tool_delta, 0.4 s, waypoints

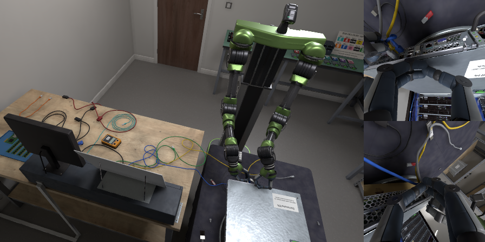R 519 1189 694, 75 62 -22, 61 -52 60, 0, tips 0 -5 145, 12 5 147, -12 7 147. L 576 1166 623, -27 88 -38, 81 -1 -59, 0, tips 0 4 129, 12 -3 127, -12 -4 131. Base. Camera 2107, 6 70 71, 100 -8 0

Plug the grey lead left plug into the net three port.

R498502500500500499500t500518489i500482490m500482491 L506502508500501500500t500499500i500500503m500501499 B500500501
